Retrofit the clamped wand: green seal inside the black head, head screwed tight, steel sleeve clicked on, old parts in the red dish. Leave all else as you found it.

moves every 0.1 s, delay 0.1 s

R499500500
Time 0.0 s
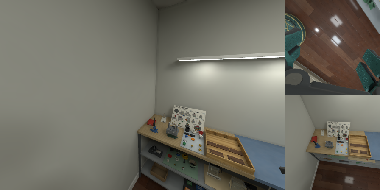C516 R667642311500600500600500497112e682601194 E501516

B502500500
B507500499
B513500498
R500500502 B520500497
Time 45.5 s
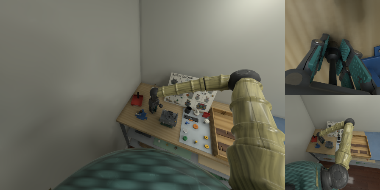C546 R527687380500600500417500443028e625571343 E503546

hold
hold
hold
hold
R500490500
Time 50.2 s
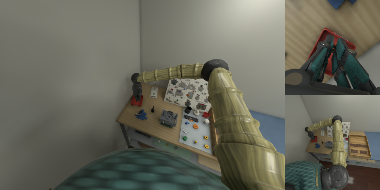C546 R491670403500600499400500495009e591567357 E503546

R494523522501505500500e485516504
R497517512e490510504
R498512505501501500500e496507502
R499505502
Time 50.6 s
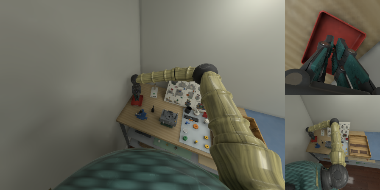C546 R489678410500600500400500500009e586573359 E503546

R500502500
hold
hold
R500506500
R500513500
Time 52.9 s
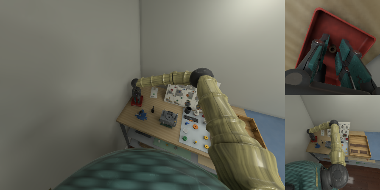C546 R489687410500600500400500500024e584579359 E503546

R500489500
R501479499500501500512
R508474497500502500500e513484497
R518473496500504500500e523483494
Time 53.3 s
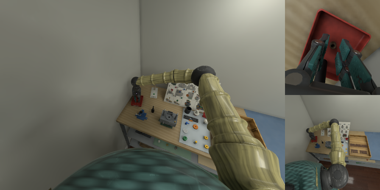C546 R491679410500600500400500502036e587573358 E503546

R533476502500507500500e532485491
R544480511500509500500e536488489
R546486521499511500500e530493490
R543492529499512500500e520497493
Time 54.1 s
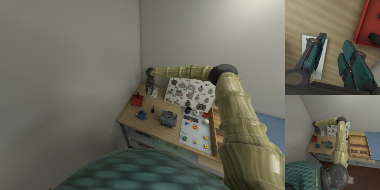C546 R525670429499600499405500532036e606570353 E503546

R532511526501508499500e504512499
R524514518500505499500
R513514510500503500500
R505511504
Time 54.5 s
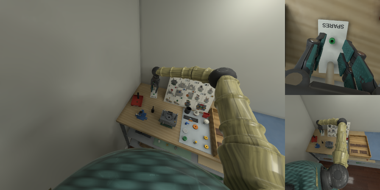C546 R536677438500600499409500540036e607575352 E503546

R501505500
hold
hold
hold
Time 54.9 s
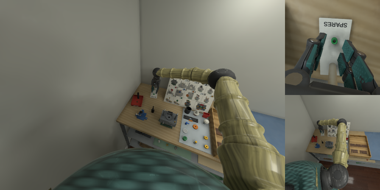C546 R537678438500600500409500541036e607576352 E503546

hold
hold
R499499500
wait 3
R497507499500500500494
R496514497
R497517498
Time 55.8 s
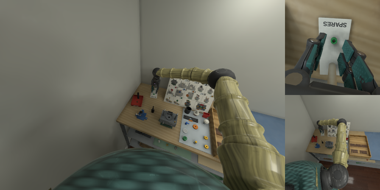C546 R536680438500600500409500541033e605577353 E503546

R499515500
R500512499e499509500
R500508499e500508500
R500504500
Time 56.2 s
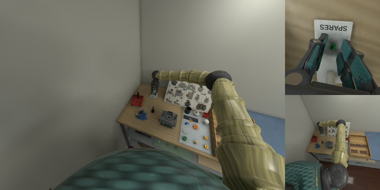C546 R535685437500600499409500541030e605579353 E503546

hold
R499499500
hold
R500500499501500500470
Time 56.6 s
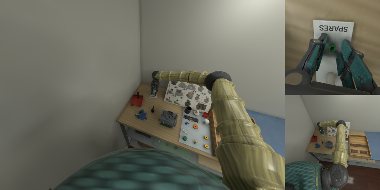C546 R535686437500600500409500541030e605580353 E503546

hold
hold
hold
hold
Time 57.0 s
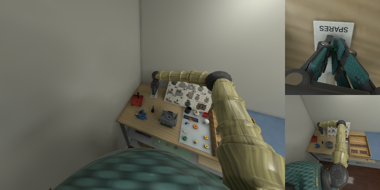C546 R535686437500600500409500541009e605580353 E503546

hold
R499488500
R498477497500498500500
R493467487499495500500e511481496
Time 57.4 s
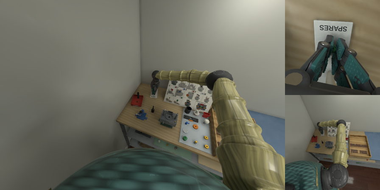C546 R535681437500600501408499540009e606576352 E503546

R488465474499493499500
R483465465500490499500
R479469459499488500500e513476493
R478473457499487500500e512481493
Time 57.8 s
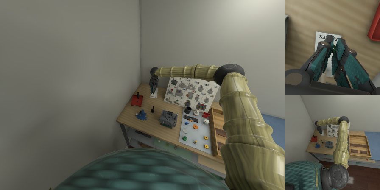C546 R528667423500600501403500526009e612566350 E503546

R477477455499486500500e508484495
R477479454499486500500e507485495
R476481453499485500500e505487496
R475483452499485500500e502486497
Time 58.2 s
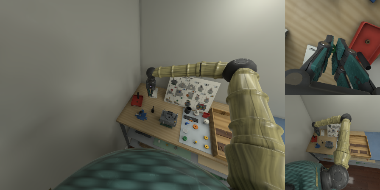C546 R519657404500600501400500505009e616559347 E503546

R475486452498486500500e498487499
R476489452498486500500e497490500
R475491451499486500500e496493501
R475496451499488500500e492494503
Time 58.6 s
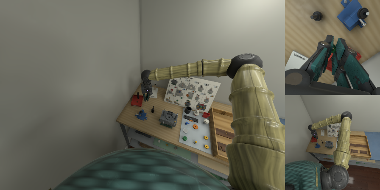C546 R508652383500600501401500484009e615554347 E503546

R476502454499490500500e488497505
R481511464499492500500e489503506
R488518476499494500500e491509506
R494517488e495509504
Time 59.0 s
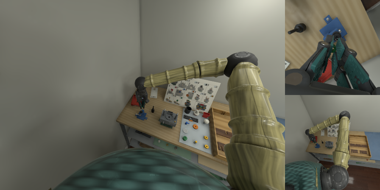C546 R500656367500600500404500472009e610554349 E503546

R498513496500499500500e499507502
R500507499
hold
hold
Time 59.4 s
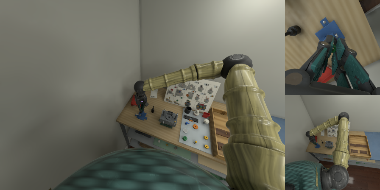C546 R500659366500600500404500471009e609556350 E503546

R500502501
R500505501
R500506500
R499506500
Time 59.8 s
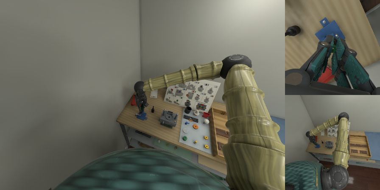C546 R500661366500600500404500471009e609557350 E503546

R499505500
R500504500
hold
hold
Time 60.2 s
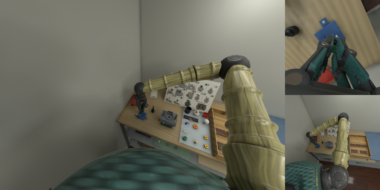C546 R500663366500600500404500471009e608558350 E503546

hold
R499503499
R499506500
R500507500
R500505500e503506500
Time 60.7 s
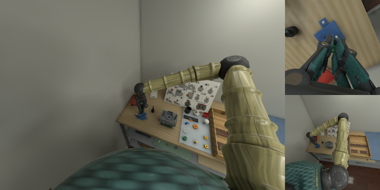C546 R500664366500600500404500471009e608558351 E503546

hold
hold
hold
hold
R500501499500500500519
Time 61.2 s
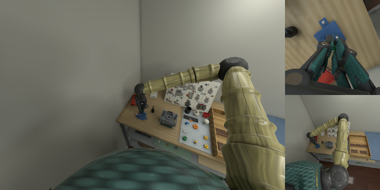C546 R500665366500600500404500471009e608560351 E503546

hold
R500500500
hold
R499499500
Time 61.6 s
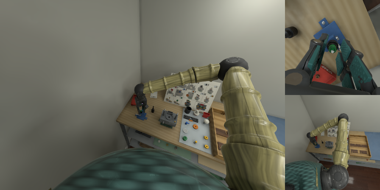C546 R500665366500600500404500471028e608560351 E503546

hold
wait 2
R500490500
R501481500500499500522
R507478503500497500500e510489494
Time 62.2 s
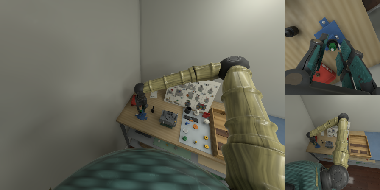C546 R500661366500600500404500470031e609557350 E503546

R515482508500495500500
R528488515500491500500
R538496519499488500500e531498484
R541502521499487500500e531505484
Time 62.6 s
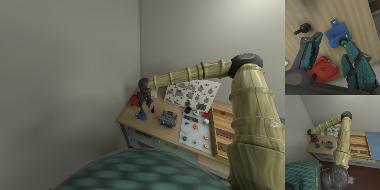C546 R511656372500600500409500459050e619554345 E503546

R539507520500487500500e528507485
R532511516500490500500e521506488
R524513512500493499500e514506492
R514511508501496499500e508507496
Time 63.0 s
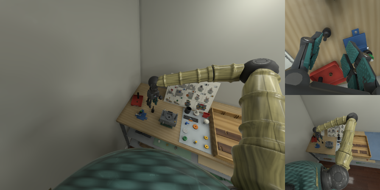C546 R525660379500600499417499445050e628557339 E503546

R505508503
R501504500
hold
hold
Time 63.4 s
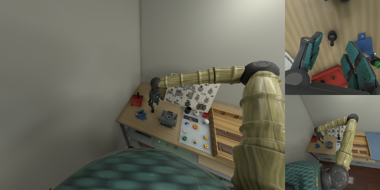C546 R527663380500600500417500444050e630559339 E503546

R499508500500500500494
R499518500
R500529500e497516504
R500535501e496522505
R500536500e493521506
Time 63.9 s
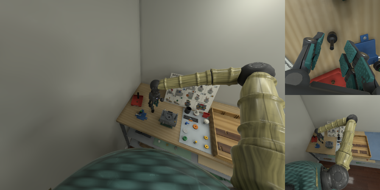C546 R527672380500600500417500444044e628565341 E503546

R500532500e494516505
R500525499e496515503
R499519499
R499513499
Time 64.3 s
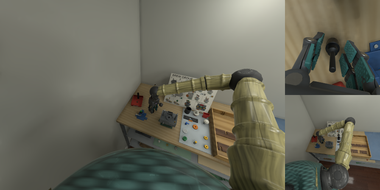C546 R527685380500600500417500444044e625572343 E503546

R500507500
R500503500
hold
hold
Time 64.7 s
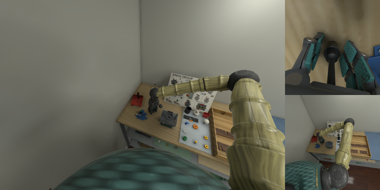C546 R527688380500600500417500444044e625572343 E503546

R500500500
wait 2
R500500500500500500460
R500500500500500500460
R499500500500500500460
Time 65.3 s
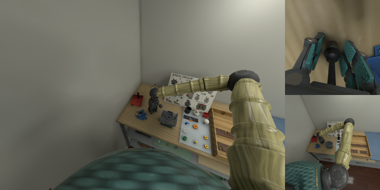C546 R527688380500600500417500444025e625572343 E503546

R499500500500500500474
hold
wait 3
R500491500500499500500
R499480499e505489497
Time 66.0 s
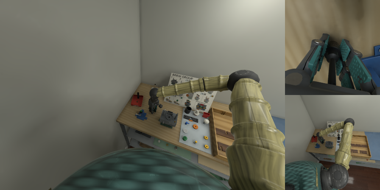C546 R527688380500600500417500444025e625571343 E503546

R494469497500497500500e502485498
R488462493500495500500e499480499
R481460490499494500500e493479502
R474461487499493499500e489479505
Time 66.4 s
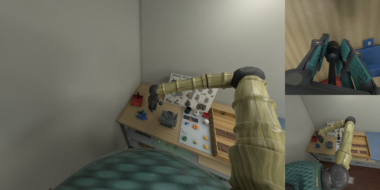C546 R524673378499600501421500439025e625563342 E503546

R468466484500492499500e481482509
R466471483500492500500e480484509
R466477483499493500500e478487510
R469484483499495500500e478491510
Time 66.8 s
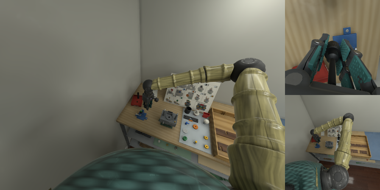C546 R510659372500600500428500430025e616556346 E503546

R473493486500496500500e481495509
R480502490500497501500e485502507
R490507495e493505504
R497508498e498506502
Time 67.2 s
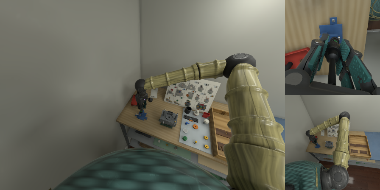C546 R500657366500600500432500427025e610556350 E503546

R500505500500500500500
hold
hold
hold
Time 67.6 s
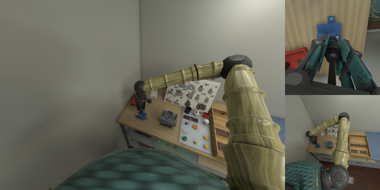C546 R500659366500600500432500427025e609557350 E503546

R500504500
R500508500
R500510500
R500509500
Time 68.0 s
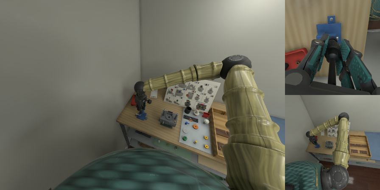C546 R500661366500600500432500427025e609558350 E503546

R500508500
R500507500
R500506499
R499505499e499506501
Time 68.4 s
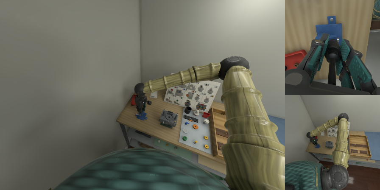C546 R500665366500600500432500427025e608559351 E503546

hold
R500502499
hold
hold
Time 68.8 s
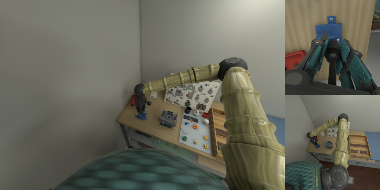C546 R500666366500600500432500427025e608560351 E503546

R500502499500521500500e501503500
R500502499500543500500e501504500
R500502499500551501500e503504499
R500502499500551501500e503504499
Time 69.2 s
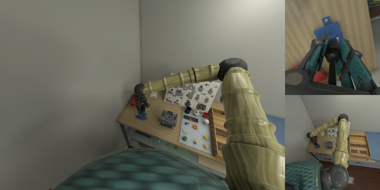C546 R500665366500600500405500468025e608561351 E503546

R500502499500551500500e502505500
R500502499500552500500
R500502499500552501500e503504499
R500502499501552500500e504507499
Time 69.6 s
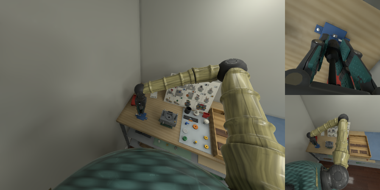C546 R500666366500600500410500543025e609562351 E503546

R500502499501551500500
R499502499501551501500e501505500
R499502499501552500500e502507500
R499502499501552500500
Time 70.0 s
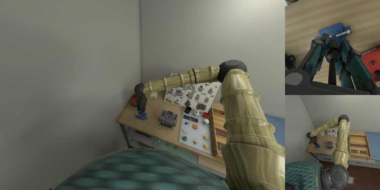C546 R500666366500600499466501594025e610564351 E503546

R499502499501552500500e500504500
R499502499501552500500e501506500
R499502499501551500500e501505500
R499502500501551500500e501505500
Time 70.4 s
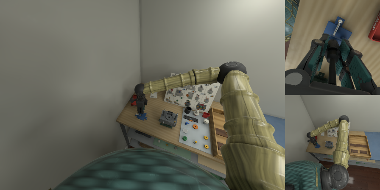C546 R500666366500600499541501591025e610566350 E503546

R499502500501552500500e500505500
R499502500501552500500e500505500
R499502500501552499500e501507500
R499502500501551499500
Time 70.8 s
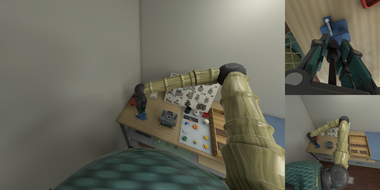C546 R500665366500600500593501537025e611567350 E503546

R499502500500551500500e501504500
R499502500500552499500e499506501
R500502500500552499500e501507500
R500502500500552500500
